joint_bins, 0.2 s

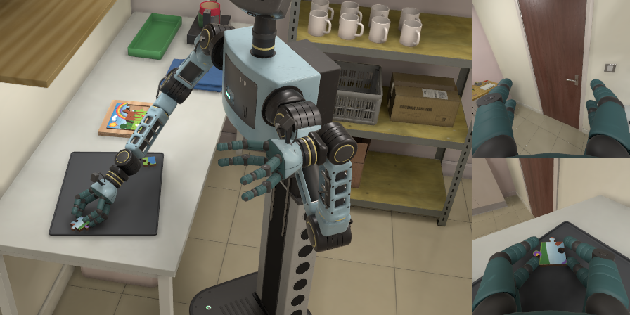R joints 16 36 -53 76 139 8 -5, 552 -169 32, 80 36 -48, 41 -91 0, 35, tips 19 -26 131, 19 26 131, -19 32 131, -19 -27 131. L joints 3 44 73 132 -97 85 -100, 361 471 627, 99 -8 -7, -9 -99 -12, 112, tips 19 66 131, 19 -66 131, -19 -66 131, -19 66 131. Torso joints 832. Base. Camera 802 1316 1381, -37 -71 -60, -90 43 4

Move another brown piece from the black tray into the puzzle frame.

133 134 120 135 136 133 128 80 128 128 128 128 128 128 128 127 128 128 128 128 128 128 128 128 128 128 128 255 128 128 128 128 128 128 128 128 128 128 128 128 128 128 128 128
